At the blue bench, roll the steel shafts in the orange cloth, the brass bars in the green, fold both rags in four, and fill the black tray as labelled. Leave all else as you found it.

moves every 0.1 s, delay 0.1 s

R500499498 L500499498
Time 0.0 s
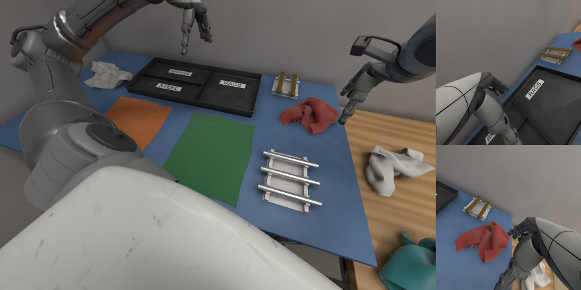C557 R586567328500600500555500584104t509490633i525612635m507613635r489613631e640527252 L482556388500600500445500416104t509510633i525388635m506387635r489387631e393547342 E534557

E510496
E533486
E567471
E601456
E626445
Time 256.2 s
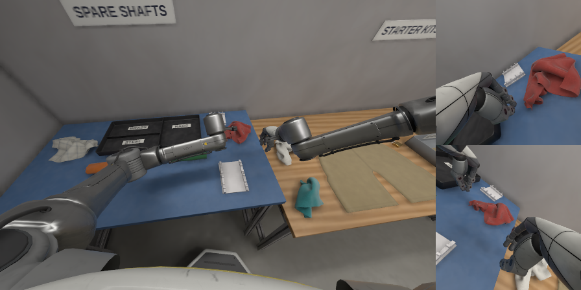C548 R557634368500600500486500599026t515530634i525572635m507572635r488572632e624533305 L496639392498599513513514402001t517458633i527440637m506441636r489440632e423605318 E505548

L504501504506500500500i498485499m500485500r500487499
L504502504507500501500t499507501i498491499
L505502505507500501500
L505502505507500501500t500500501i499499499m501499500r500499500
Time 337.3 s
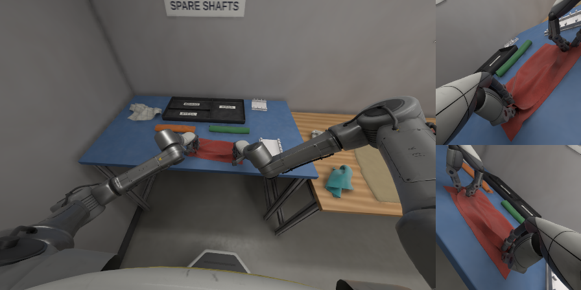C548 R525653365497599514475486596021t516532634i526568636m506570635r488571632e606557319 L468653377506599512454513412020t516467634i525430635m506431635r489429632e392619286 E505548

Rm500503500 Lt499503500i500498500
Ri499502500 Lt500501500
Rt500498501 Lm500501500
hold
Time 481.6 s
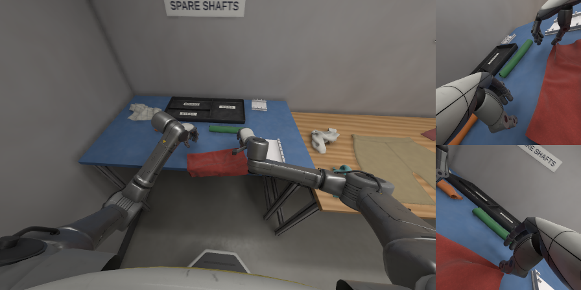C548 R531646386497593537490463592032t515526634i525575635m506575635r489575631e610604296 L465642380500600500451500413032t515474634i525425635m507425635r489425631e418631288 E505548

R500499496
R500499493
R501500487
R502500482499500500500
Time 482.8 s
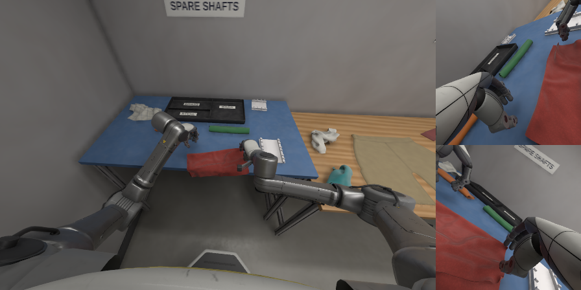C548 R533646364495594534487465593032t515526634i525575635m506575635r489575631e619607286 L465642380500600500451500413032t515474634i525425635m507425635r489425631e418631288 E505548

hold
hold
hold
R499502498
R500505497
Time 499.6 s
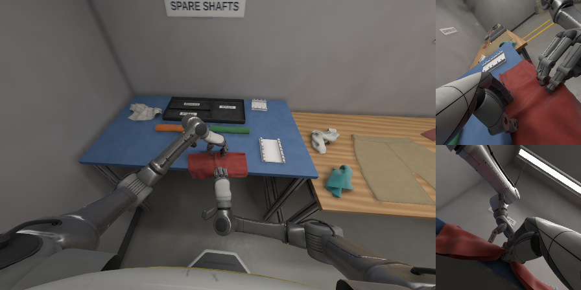C548 R501654344494534594498406534000t517542636i527553635m507554635r489551632e586636270 L500653370503600500400503493036t513482634i525428635m507430635r489430631e426623302 E505548

Rt503527490 L505502499i500504500m500505500r500505500
Rt503527490 L506502499i500504500m500505500r500505500
Rt503527490 L506502499i500504500m500506500r500505500
Rt503527490 L505502498i500504500m500505500r500506500
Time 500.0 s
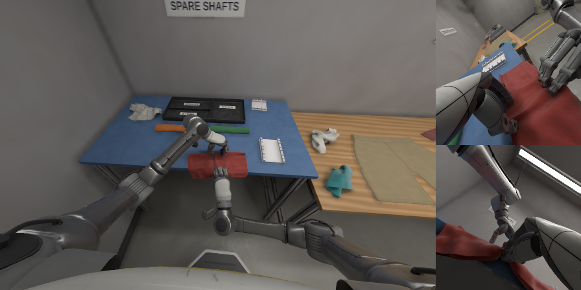C548 R501654344494534594498406534000t517542636i527553635m507554635r489551632e586637270 L502653370503600500400503494032t513484634i525433635m507437635r489436632e427623303 E505548

Rt503527490 L505502498i500504500m500505500r500506500
Rt503527490 L505502498i500504500m500506500r500506500
Rt503527490 L504502499i500504500m500505500r500506500
Rt503527490 L503501499i500504501m500506500r500506500
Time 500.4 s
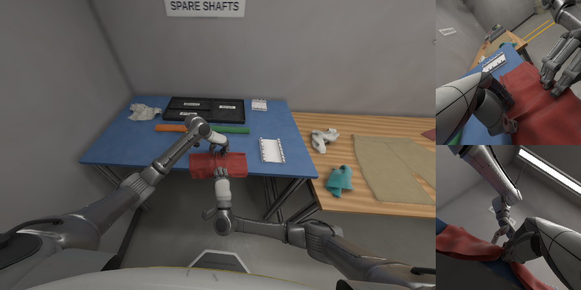C548 R501654344494534594498406534000t517542636i527553635m507554635r489551632e586637270 L503653370503600500400503494027t513484634i525438635m507443636r489443632e428623303 E505548

Rt503527490 Li500504500
Rt503527490 Li500506500
Rt503527490 Li500506499
Rt503527490 L500500498i500506499
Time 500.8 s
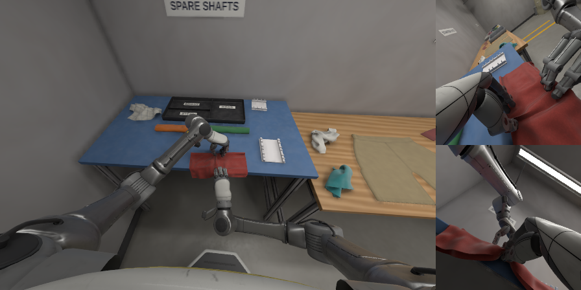C548 R500654344494534594498406534000t517542636i527553635m507554635r489551632e586636270 L504653370503600500400503494019t513482634i525444636m507448636r489449632e428623303 E505548

Rt503527490 Lt502479497i498507497m499505498
Rt503527490 Lt504464491i496513494m499509495
Rt503527490 L500500499t506454483i495520490m499512493
Rt503527490 Lt504464484i497518490
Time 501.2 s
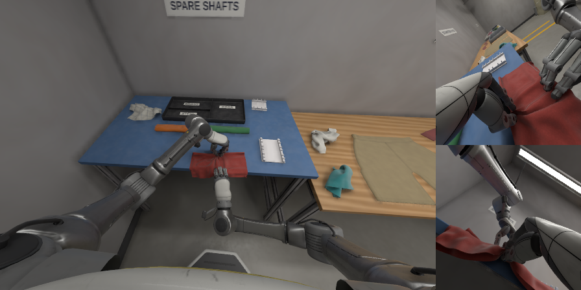C548 R501654344494534594498406534000t517542636i527553635m507554635r489551632e586636270 L504653370503600500400503494000t516467633i521451633m506451634r489449632e428623303 E505548

Rt503527490 Lt504464484i497520489m499509494
Rt503527490 Lt504463483
Rt503527490 Lt504463483i495519489
Rt503527490 Lt505462483
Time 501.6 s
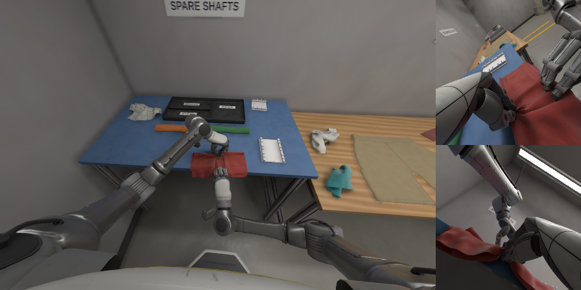C548 R501654344494534594498406534000t517542636i527553635m507554635r489551632e586636270 L504653370504600500400504494000t516466633i524452634m507451634r489449632e428623303 E505548

Rt503527490 Lt505462483
Rt503527490 Lt505463483
Rt503527490 Lt504463483
Rt503527490 Lt504463483
Rt503527490 Lt504463483
Rt503527490 Lt504463483
Rt503527490 Lt504463483
Rt503527490 Lt504463483
Rt503527490 Lt504463483
Rt503527490 Lt504463483
Rt503527490 Lt504463483
Rt503527490 Lt504463483
Rt503527490 Lt504463483
R500497499t503527490 L501499499t504463483
R501494499t503527490e502498504 L501497499t504463483
R501491499499501500500t503527490e502497504 L501494499500501500500t504463483i494520489
R501489499t503527490 L501491499t504463483
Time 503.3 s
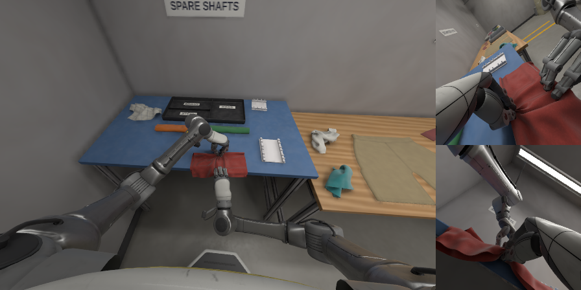C548 R501652344494535594498406534000t517542636i527553635m507554635r489551632e586636271 L504652370504600500400504494000t516464633i524450634m507450635r489449632e428623303 E505548

R501486498499501500500t503527490 L501489499501501500500t504463483
R502483498499502500500t503527490 L502487499501502500500t505463482
R503482498498502500500t503527490 L504486499500502500500t505463482
R506481498t503527490 L506484499500502500500t505463482
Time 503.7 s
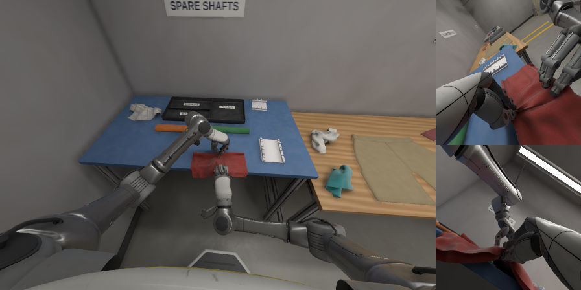C548 R501648344496536593498407536000t517542636i527553635m507554635r489551632e587636270 L505649370503600501400504496000t516464633i524450634m507450635r489449632e428622304 E505548

R509480497499501500500t503527490 L509483498t505463482
R512478497499502500500t503527490 L512481498500502500500t505463482
R514478496499502500500t504529489 L515479498t505463482
R516477496499502500500t504533487i494484493m499492496e514495501 L516478498500502500500t505463482
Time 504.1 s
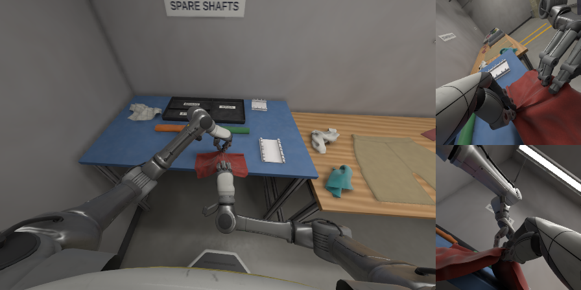C548 R505639344498539592499408539000t517542636i527553635m507554636r489551632e592634269 L509642370504600500400504498000t516464633i524450634m507450635r489449632e431618308 E505548

R517477496499502500500t505537484i493482492m499491495e515494501 L517477497500502500500t505463482
R518477497499502500500t505540481i494479490m499490494e515494500 L517478497500502500500t505463482
R518477497499502500500t506544478i495476488m498489494e514494499 L518478498t505463482
R519477496498502500500t507547475i493474487m498488493e515493499 L519479498500502500500t505463482
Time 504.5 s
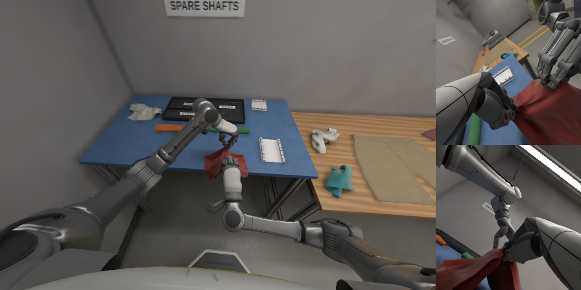C548 R512629343500541591500409541000t517543636i525555636m508554636r489551632e599632269 L516633369503600500400503501000t516464633i524450634m507450635r489449632e436614313 E505548

R519478496498502500500t507546475 L520479498t505463482
R521480496499502500500t506546475i492474487 L521480497500502500500t505463482
R523481495499502500500t506546475 L523481497t505463482
R525481495498502500500t506546475 L524482497t505463482e511481515
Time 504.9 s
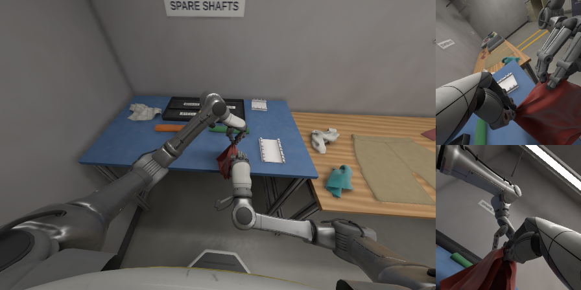C548 R520622342502544590501410543000t517544636i526555636m504553635r489551632e604630268 L523625368503600500400503503000t516464633i524450634m507450635r489449632e440611316 E505548

R525482496498502500500t506546475 L525483497501501500500t505463482e510480515
R525482496498502500500t506546475 L524483497501502500500t505463482e514481513
R525482496498502500500t506546475 L525483497500502499500t505463482e513479514
R525482495498502500500t506546475 L524483497500502499500t505463482e511477514
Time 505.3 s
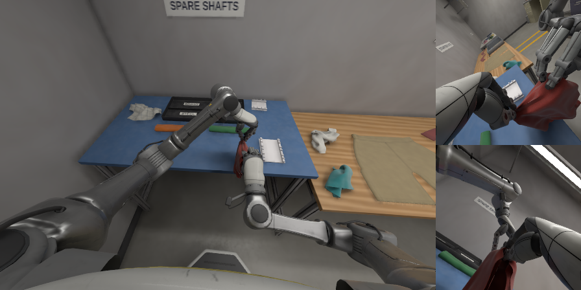C548 R530615341504546588502411546000t517544636i526555636m504553635r489551632e612626266 L533619368503600500400503505000t516464633i525450634m507450635r489449632e445604321 E505548

R523483495498502500500t506546475 L523483498t505463482e511477513
R521485496t506546475 L520485498t505463482e509477512
R517487496499501500500t506546475 L517487498500501500500t505463482e508480510
R512490497499501500500t506546475 L511491499t505463482e506485507
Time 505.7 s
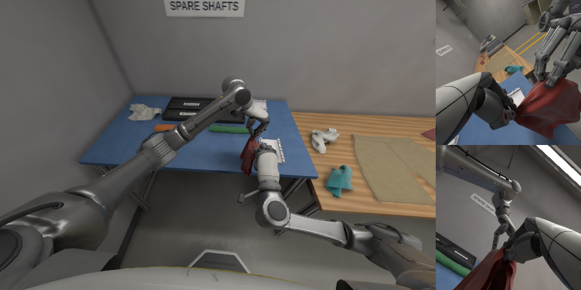C548 R541608340505549587503413549000t517544636i526555636m504553635r489551632e622619263 L544612367503600500400503507000t516464633i525450634m507450635r489449632e450593328 E505548

R507493497t506546475 L507494499t505463482e503489505
R504496498500501500500t506546475 L502496500501500499500t505463482e500492504
Rt506546475 Lt505463482
Rt506546475 Lt505463482
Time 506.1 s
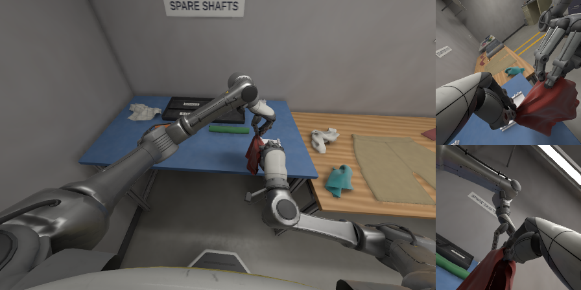C548 R544606340506550586503413550000t517544636i526555636m504553635r489551632e624618263 L547609366503600500400503507000t516464633i525450634m507450635r489449632e450590329 E505548

Rt506546475 Lt505463482
Rt506546475 Lt505463482
Rt506546475 Lt505463482
Rt506546475 Lt505463482
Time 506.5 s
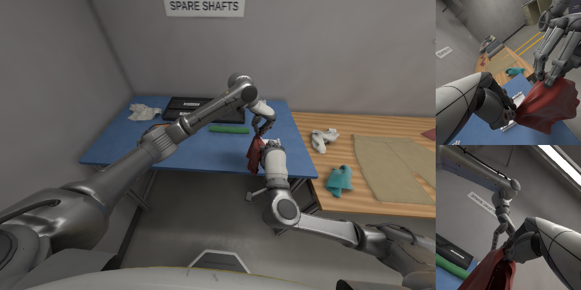C548 R544606340506550587503413550000t517544636i526555636m504553635r489551632e624618263 L547609366503600500400503507000t516464633i525450634m507450635r489449632e450590329 E505548

Rt506546475 Lt505463482
Rt506546475 Lt505463482
Rt506546475 Lt505463482
Rt506546475 Lt505463482
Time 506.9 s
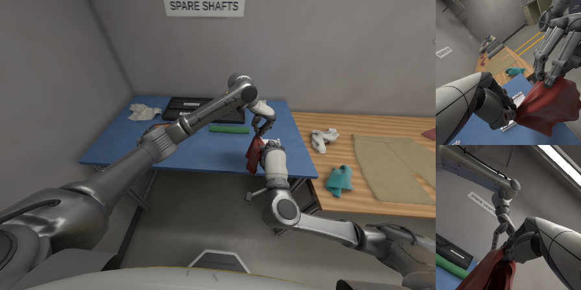C548 R544606340506550587503413550000t517544636i526555636m504553635r489551632e624618263 L547609366503600500400503507000t516464633i525450634m507450635r489449632e450590329 E505548

Rt506546475 Lt505463482
Rt506546475 Lt505463482
Rt506546475 Lt505463482
Rt506546475 Lt505463482
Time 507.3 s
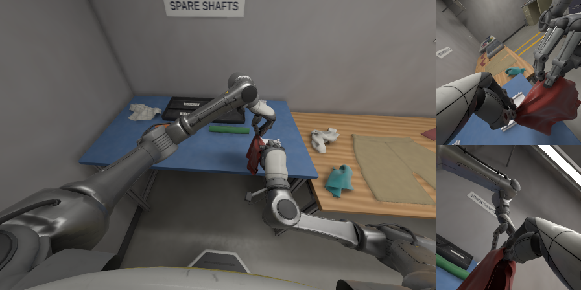C548 R544606340506550587503413550000t517544636i526555636m504553635r489551632e624618263 L547609366503600500400503507000t516464633i525450634m507450635r489449632e450590329 E505548

Rt506546475 Lt505463482
Rt506546475 Lt505463482
Rt506546475 Lt505463482
Rt506546475 Lt505463482
Rt506546475 Lt505463482
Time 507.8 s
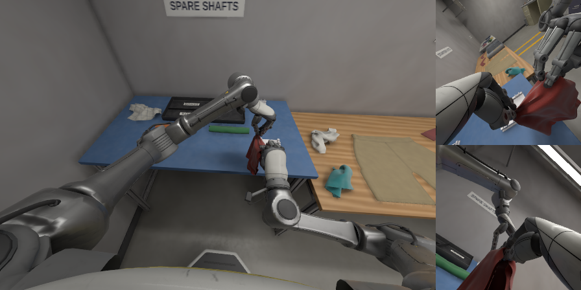C548 R544606340506550587503413550000t517544636i526555636m504553635r489551632e624618263 L547609366503600500400503507000t516464633i525450634m507450635r489449632e450590329 E505548

Rt506546475 Lt505463482
Rt506546475 Lt505463482
Rt506546475 Lt505463482
Rt506546475 Lt505463482
Rt506546475 Lt505463482
Rt506546475 Lt505463482
Rt506546475 Lt505463482
Rt506546475 Lt505463482
Rt506546475 Lt505463482
Rt506546475 Lt505463482
Rt506546475 Lt505463482
Rt506546475 Lt505463482
Rt506546475 Lt505463482
Rt506546475 Lt505463482
Rt506546475 Lt505463482
Rt506546475 Lt505463482
Rt506546475 Lt505463482
Rt506546475 Lt505463482
Rt506546475 Lt505463482
Rt506546475 Lt505463482
Rt506546475 Lt505463482
Rt506546475 Lt505463482
Rt506546475 Lt505463482
Rt506546475 Lt505463482
Rt506546475 Lt505463482
Rt506546475 Lt505463482
Rt506545475 Lt505463482
Rt506545475 Lt505463482
Rt506545475 Lt505463482
Rt506545476 Lt505463482
Rt506545476 Lt505463482
Rt506545476 Lt505463482
Rt506545476 Lt505463482
Rt506545476 Lt505463482
Rt506545476 Lt505463482
Rt506545476 Lt505463482
Rt506545476 Lt505463482
Rt506545476 Lt505463482
Rt506545476 Lt505463482
Rt506545476 Lt505463482
Rt506545476 Lt505463482
Rt506545476 Lt505463482
Rt506545476 Lt505463482
Rt506545476 Lt505463482
Rt506545476 Lt505463482
Rt506545476 Lt505463482
Rt506545476 Lt505463482
Rt506545476 Lt505463482
Rt506545476 Lt505463482
Rt506545476 Lt505463482
Rt506545476 Lt505463482
Rt506545476 Lt505463482
Rt506545476 Lt505463482
Rt506545476 Lt505463482
Rt506545476 Lt505463482
Rt506545476 Lt505463482
Rt506545476 Lt505463482
Rt506545476 Lt505463482
Rt506545476 Lt505463482
Rt506545476 Lt505463482
Rt506545476 Lt505463482
R498500498t506545476 L499500500t505463482
R499502499t506545476 L499502501t505463482
R499506500500500499500t506545476 L499505502t505463482
R500509502500500498500t506545476 L499508504t505463482
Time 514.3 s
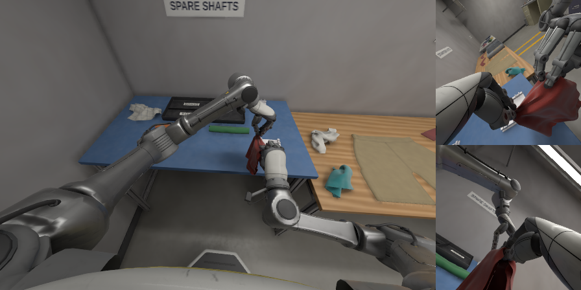C548 R544607340506550587503413550000t517544636i526555636m504553635r489551632e624618263 L547610367503600500400503507000t516464633i525450634m507450635r489449632e450590329 E505548

R500513504500499498500t506545476e505495501 L499511505t505463482
R501517506501498497500t506545476e506494501 L500514507t505463482e502500500
R501519507501498496500t506545476e505495501 L500516508t505463482e500498501
R499520507501498496500t506545476e503497501 L498516508t505463482
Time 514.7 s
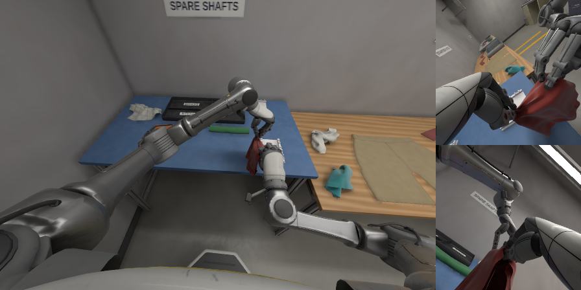C548 R545614343507548587498413549000t517544636i526555636m504553635r489551632e626616262 L548616369503600500400503507000t516464633i525450634m507450635r489449632e451590329 E505548

R495518506501497495500t506545476 L494514507500500499500t505463482
R491516505501497494500t506545476 L490512505500500498500t505463482
R485512504500496492500t506545476 L484510504500500497500t505463482
R480509503500495491500t506545476 L479508503500500497500t505463482
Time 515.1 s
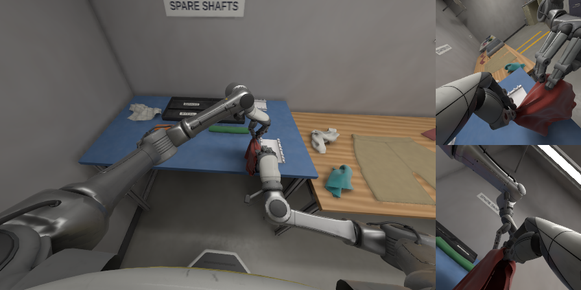C548 R542620346507547588489412547000t517544636i526555636m504553635r489551632e625616264 L545622372505600499400505507000t516464633i525450634m507450635r489449632e448593328 E505548

R476506501500495490500t506545476 L476505502500500497500t505463482
R474505500500495489500t506545476e490501517 L474505501500500497500t505463482
R473504500500494489500t506545476 L473504500500500496500t505463482
R474505500500494489500t506545476 L474505500500500496500t505463482
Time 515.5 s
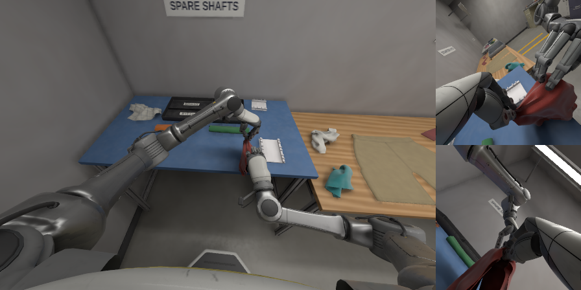C548 R532623347507545589473415545000t517544636i526555636m504553635r489551632e620617270 L535624373510599500401510507000t516464633i525450634m507450635r489449632e439597325 E505548

R475506500500494489500t506545476 L475505500499501496500t505463482
R476507499500493488500t506545476 L476507500499501496500t505463482
R476509499500493488500t506545476e492497516 L476509500499500496500t505463482
R478511499500494487500t506545476 L477511499500500497500t505463482
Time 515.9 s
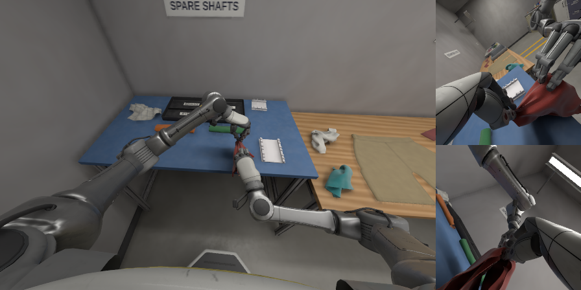C548 R524625347507543590457420542000t517545636i527555636m504553635r489551632e617618273 L527626373515599499401515508000t516464633i525450634m507450635r489449632e432600323 E505548

R479511499499494487500t506545476 L479511499500500497500t505463482
R480512498499493487500t506545476 L479512499499500496500t505463482
R480513498499493487500t506545476 L480512499499500496500t505463482
R480512498500493487500t506545476 L480512499500500496500t505463482
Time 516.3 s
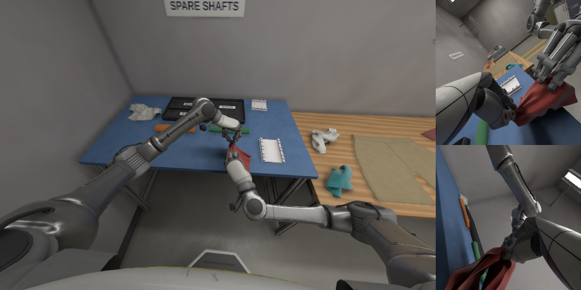C548 R514631347507542590438431537000t517545636i527555636m504553635r489551632e613618279 L518632373521598498403521507000t516464633i525450634m507450635r489449632e423606317 E505548

R480513498499493486500t506545476e491496516 L480512498500500496500t505463482
R480512498499494487500t506545476e490495517 L480512498500500496500t505463482
R481512498499494487500t506545476 L481512499499500496500t505463482
R482512498500494488500t506545476 L482512499499500496500t504463482
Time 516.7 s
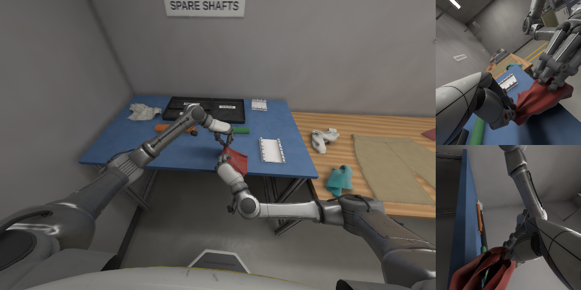C548 R506637346507541591423444531000t517545636i527555636m504553635r489551632e608617285 L510637373527596498404527507000t516464633i525450634m507450635r489449632e417610312 E505548

R483512498499494488500t506545476 L483512499500500497500t504463482
R484511498499495489500t506545476 L484511499500500497500t504463482
R485511499499495489500t506545476 L485510499500500496500t504463482
R485512498500495490500t506544476 L486511499499501496500t504463483
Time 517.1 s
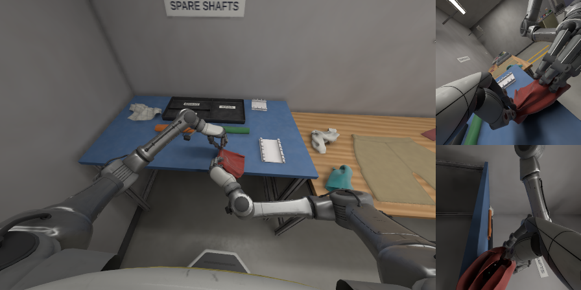C548 R500642346507540592413458525000t517545636i527555636m504553635r489551632e604616289 L503642372532595498405532507000t516464633i525450634m507450635r489449632e413613308 E505548

R485511498500495490500t506544476e488496513 L486511499499501497500t504463483
R486511498500495490500t506542478i492476488m501489494 L486511499500500497500t504463483
R486511498499495490500t506543478i492475488 L486511499500500497500t504463483
R486511499499496490500t506544476i491474487 L486510499500500497500t504463482
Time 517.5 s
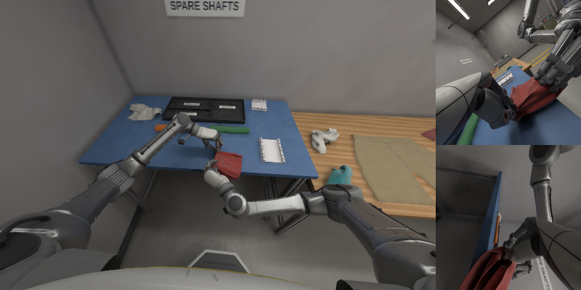C548 R494647346507538592406471519000t518545636i527556636m502552635r489550631e599615293 L498647372536593497407536507000t516464633i525450634m507450635r489449632e411615305 E505548

R487510499499496491500t506544476 L488509499500500497500t504463482
R489508498500497492500t506544476 L490508499500500497500t504463482
R493505498500498494500t506544476 L493506499t504463482
R495503498500498496500t506541478i491476488 L495504499500500499500t504463482
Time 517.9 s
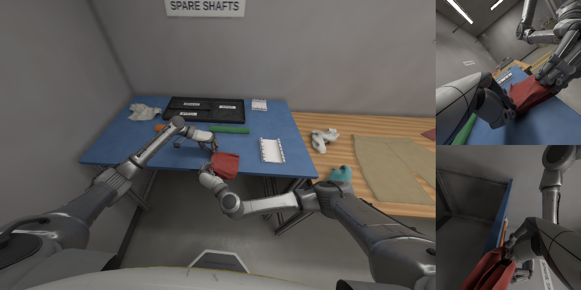C548 R489651346507537593403482515000t518545636i527555636m502552635r489550631e594615296 L494651372540592497409540507000t516463633i525450634m507450635r489449632e409616302 E505548

Rt505538481i492478489m503492495 Lt504463482
Rt504534484i493480491m503493496 Lt504463482
R500500498499500500500t504535483i492479490 Lt504463482
Rt505538481i492476489m501490495 L500500499t504463482
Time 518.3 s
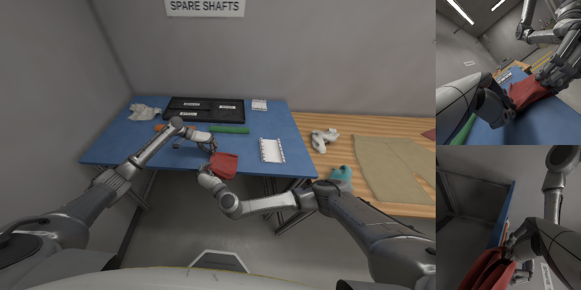C548 R489651346507537592402484514000t518546635i527557636m505553635r489551632e594615297 L493651372540591497409541507000t516463633i525450634m507450635r489449632e409616302 E505548

Rt506542478i491474487m501489494 Lt504463482
Rt506543476i491473486m500488493 Lt504463482
Rt506543476 Lt504463482
Rt506544476 Lt504463482
